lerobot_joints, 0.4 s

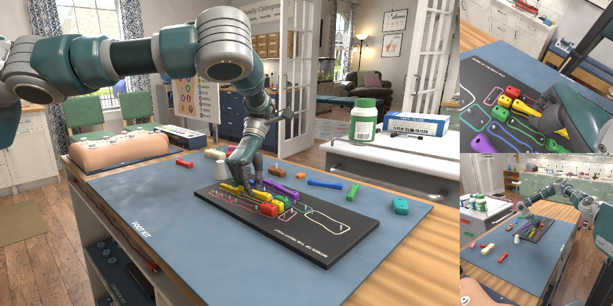R joints 50 100 -80 88 107 -100 -146, 181 -567 55, -18 -17 -97, -71 71 0, 2, tips 16 34 124, 16 59 125, 6 45 65, -10 42 59, -21 41 53. Torso joints 723. Base. Camera -478 -523 362, 95 2 -30, 1 -100 -4
{"j1.pos": 50.1, "j2.pos": 100.5, "j3.pos": -79.7, "j4.pos": 87.9, "j5.pos": 106.7, "j6.pos": -100.0, "j7.pos": -145.6, "grip.pos": 2, "thumb_x.pos": 16.0, "thumb_y.pos": 34.5, "thumb_z.pos": 124.3, "index_x.pos": 16.0, "index_y.pos": 58.7, "index_z.pos": 125.5, "middle_x.pos": 6.4, "middle_y.pos": 44.6, "middle_z.pos": 65.5, "ring_x.pos": -10.0, "ring_y.pos": 41.7, "ring_z.pos": 58.7, "little_x.pos": -21.2, "little_y.pos": 40.5, "little_z.pos": 53.3, "t1.pos": 722.5, "forward.pos": 0.0, "left.pos": 0.0, "turn_left.pos": 0.0}

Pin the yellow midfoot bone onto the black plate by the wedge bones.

{"j1.pos": 49.8, "j2.pos": 99.9, "j3.pos": -80.1, "j4.pos": 87.3, "j5.pos": 106.9, "j6.pos": -99.5, "j7.pos": -146.2, "grip.pos": 0, "thumb_x.pos": 17.1, "thumb_y.pos": 40.8, "thumb_z.pos": 122.6, "index_x.pos": 16.8, "index_y.pos": 52.7, "index_z.pos": 123.6, "middle_x.pos": 6.3, "middle_y.pos": 44.6, "middle_z.pos": 65.6, "ring_x.pos": -10.1, "ring_y.pos": 41.7, "ring_z.pos": 58.6, "little_x.pos": -21.2, "little_y.pos": 41.0, "little_z.pos": 52.9, "t1.pos": 722.5, "forward.pos": 0.0, "left.pos": 0.0, "turn_left.pos": 0.0}
